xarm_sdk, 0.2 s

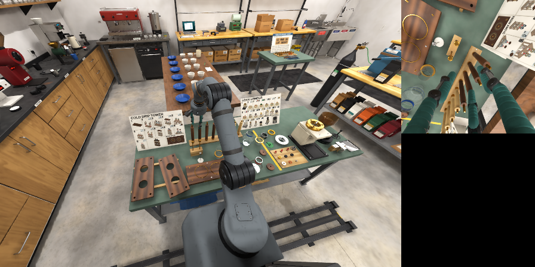R 703 9 297, 16 1 -99, 36 93 7, 56. Base. Camera 17 150 945, 66 -16 -73, -23 -97 0
arm.set_servo_cartesian([702.6, 8.6, 297.0, 175.9, 8.5, 158.3])
arm.set_gripper_position(370)
base.move(0.0, 0.0, 0.0)

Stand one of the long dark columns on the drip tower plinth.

arm.set_servo_cartesian([744.7, 31.9, 287.2, 174.6, 10.0, 155.3])
